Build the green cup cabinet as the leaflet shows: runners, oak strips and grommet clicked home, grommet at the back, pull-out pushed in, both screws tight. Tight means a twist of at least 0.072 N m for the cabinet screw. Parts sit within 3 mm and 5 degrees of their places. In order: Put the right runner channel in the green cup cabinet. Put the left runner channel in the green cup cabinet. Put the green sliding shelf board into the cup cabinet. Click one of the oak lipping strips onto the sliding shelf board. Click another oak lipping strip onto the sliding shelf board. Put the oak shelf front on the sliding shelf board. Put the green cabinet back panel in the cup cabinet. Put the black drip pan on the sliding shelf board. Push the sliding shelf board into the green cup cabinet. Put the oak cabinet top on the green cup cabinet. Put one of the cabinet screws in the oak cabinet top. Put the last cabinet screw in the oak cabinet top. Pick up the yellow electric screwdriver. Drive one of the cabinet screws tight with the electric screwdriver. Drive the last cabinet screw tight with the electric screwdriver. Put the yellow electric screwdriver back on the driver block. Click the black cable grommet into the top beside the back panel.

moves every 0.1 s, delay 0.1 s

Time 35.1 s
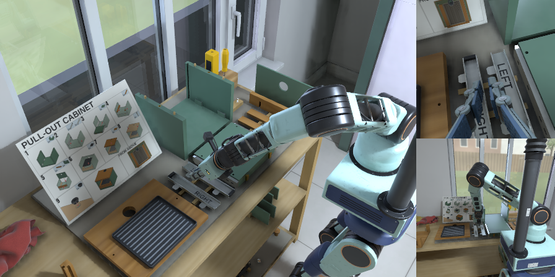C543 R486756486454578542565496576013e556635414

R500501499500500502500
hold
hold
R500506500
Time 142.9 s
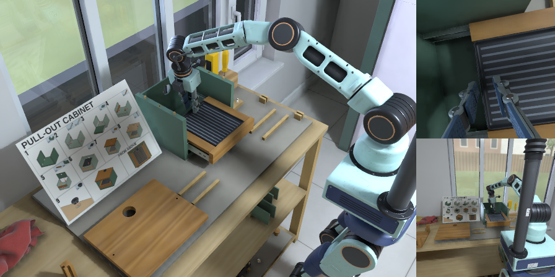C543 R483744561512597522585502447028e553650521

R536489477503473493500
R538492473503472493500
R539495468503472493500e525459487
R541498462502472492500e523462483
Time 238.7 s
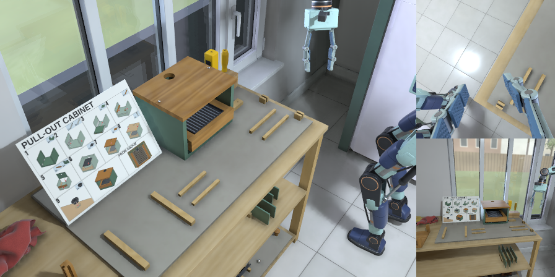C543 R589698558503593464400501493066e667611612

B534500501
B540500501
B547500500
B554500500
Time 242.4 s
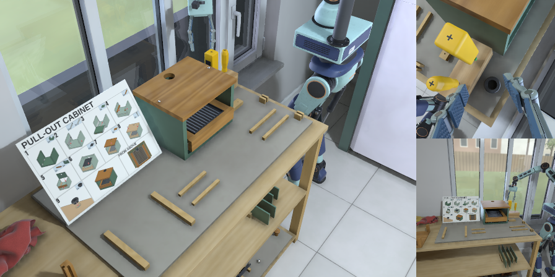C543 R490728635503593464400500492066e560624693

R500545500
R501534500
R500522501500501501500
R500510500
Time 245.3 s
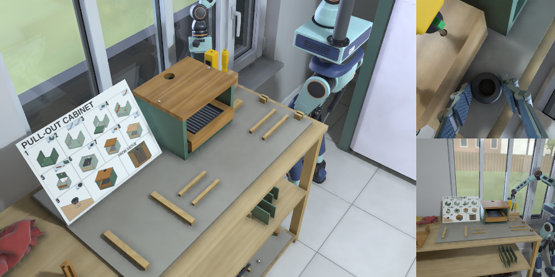C543 R489767636503593463400500492053e547646694

hold
R500495500
R500488500
R500476500
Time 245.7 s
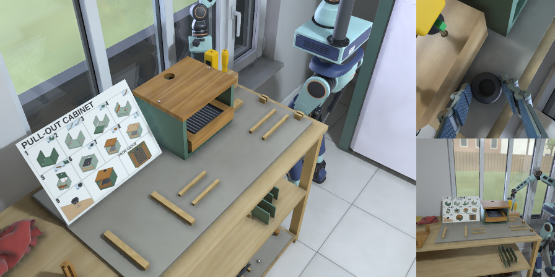C543 R489765635503593463400500492053e547645694

R500466500
R501454500
R500446500
R500440500
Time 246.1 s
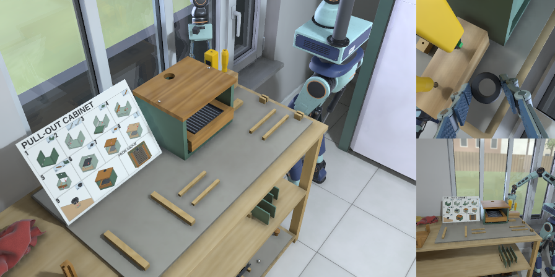C543 R489749636502593463400499492053e552636694

R500439500
R500437499
R499439497500500499500
R494441491500502499500
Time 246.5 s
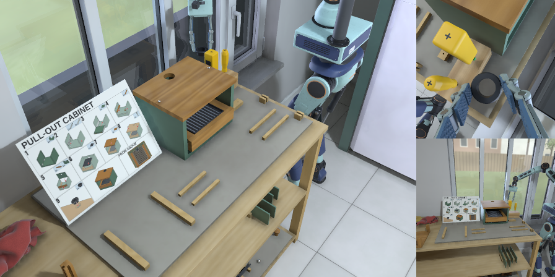C543 R489722635502593463400499492053e561623694

R490447483500505499500
R484460471500508500500
R478474460500512500500
R473490452500515500500
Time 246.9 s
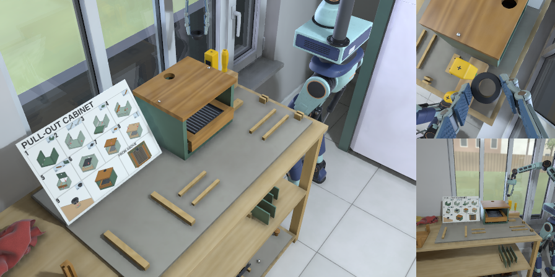C543 R484701626499593464400499502053e564617687

R471500447500517500500
R471506444500517501500
R470510445500516501500
R470514446500515501500
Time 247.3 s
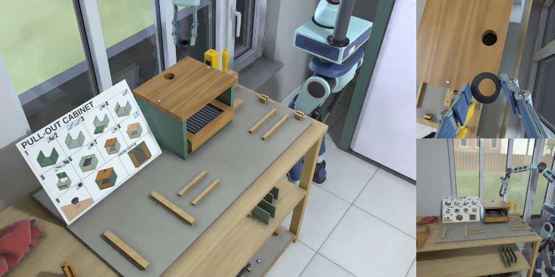C543 R472701603491593465403500526053e557623671

R471517449500514502500
R477520458500511502500
R483521469499508502500
R489518483499505501500
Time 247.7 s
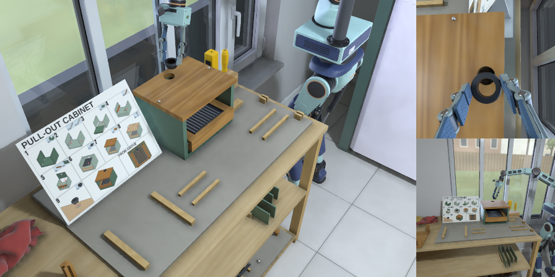C543 R462708583485593468409500542053e549637651

R495513495
R499508499
hold
hold
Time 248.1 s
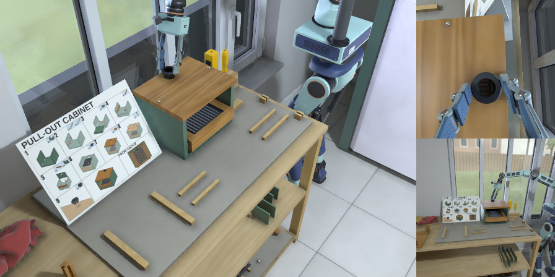C543 R460713580483593467411500545053e547642647

hold
R500501499
R500503498
R501505499
R500507500
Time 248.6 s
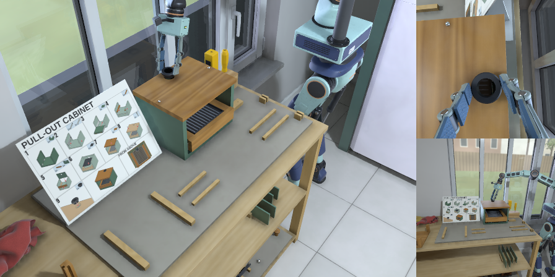C543 R460714579483593467411500545053e547643647

R500508500
R500509500
R499506500
hold
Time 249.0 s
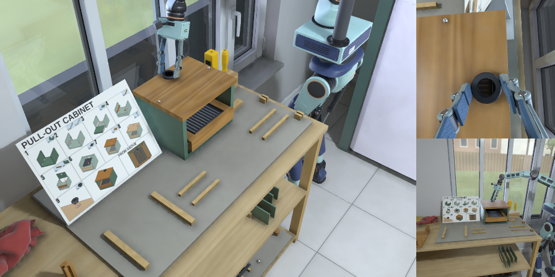C543 R460717579483593467411500545053e547643647

hold
R499501501500500500511
hold
hold
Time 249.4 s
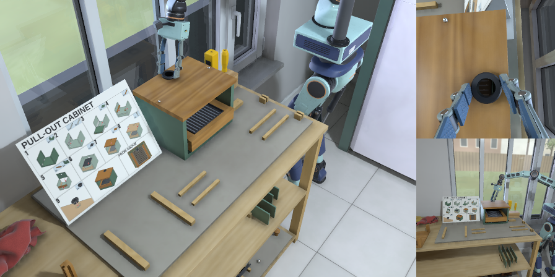C543 R460717579483593467411499545055e547643647

hold
R500499499
R500495496
R499491494500500501500
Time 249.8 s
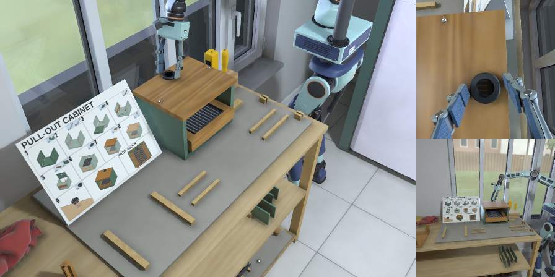C543 R460717579483593467411499545064e547643647

R498492496
R498496499500500500470
hold
R500502499
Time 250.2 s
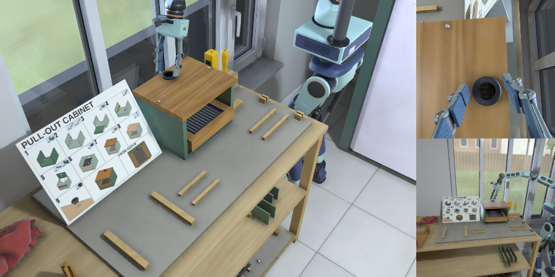C543 R459714578482593468411499545057e547644645

R501501498
R501502499
R500507500
R500512500
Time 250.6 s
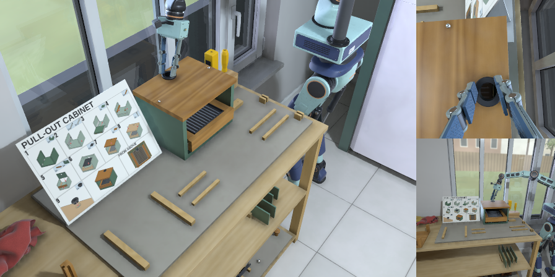C543 R459715578482593467411499545034e547644645

R500517500500500500500
R500523500
R500523500
hold
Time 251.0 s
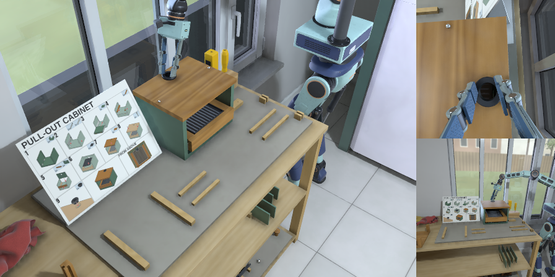C543 R460715578481592466411498545034e547644646

hold
R500517500
R500511500
R500505500
R500500500
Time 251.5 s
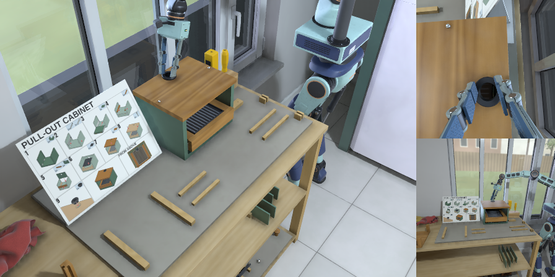C543 R459715578481592466411498545034e547643646

R500498500
R500497501500500500530
hold
R500500500
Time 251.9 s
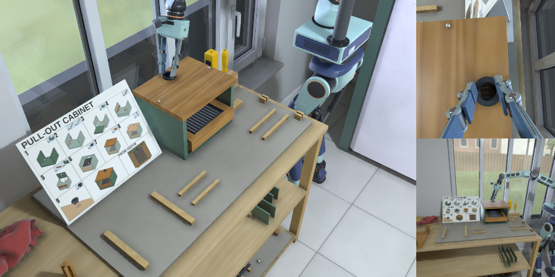C543 R459715578482593467411499545034e547643645

hold
hold
hold
hold
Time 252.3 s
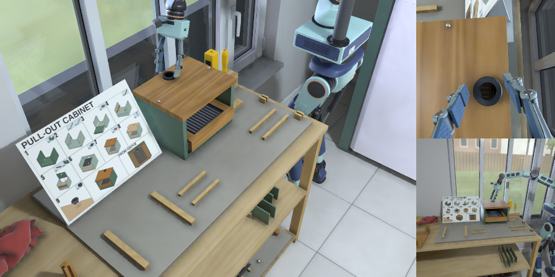C543 R460715578482593467411499545064e547643645

R500501500
R500502500
R500504500
R500506500
R500507500
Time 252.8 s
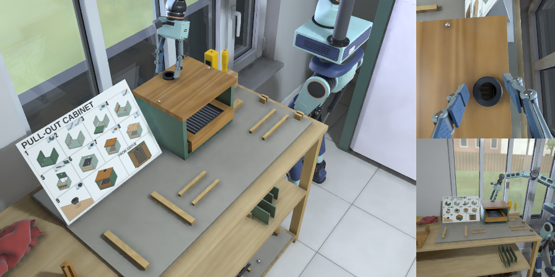C543 R459716578482593467411499545064e547643646

R500507500
hold
R500503500
hold
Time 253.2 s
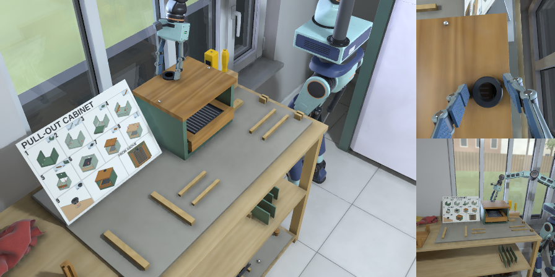C543 R459717578482593467411498545064e547644646

R500503500500500499490
R500503500500500499490
R501503500500500499487
R501504500
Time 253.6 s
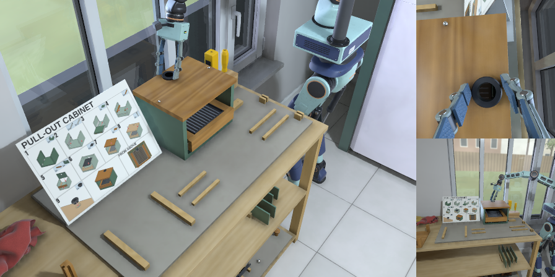C543 R459717578482593467411499545055e547644646

hold
hold
R500504500500500500496
hold
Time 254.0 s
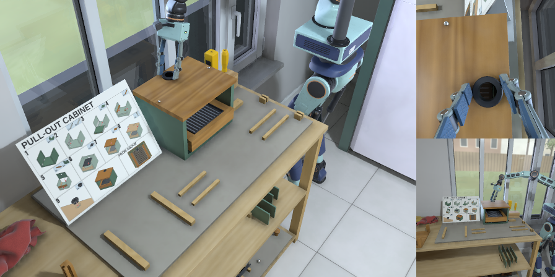C543 R460717578482593467411499545053e547644646

hold
R500502500
R500501500
hold
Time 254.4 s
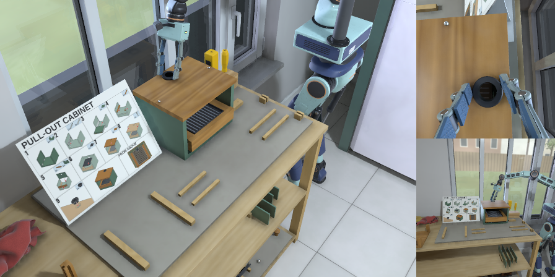C543 R460717578482593467411498545053e547644646

hold
R500501500500500499511
hold
hold
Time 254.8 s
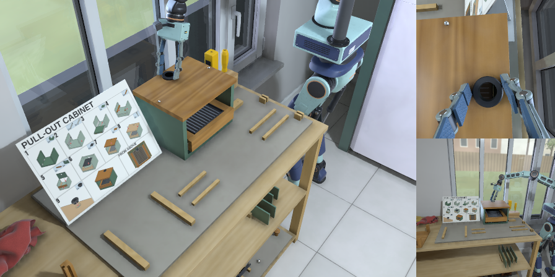C543 R460717578482593467411499545061e547644646

hold
R500497500
R500492500
R499490500
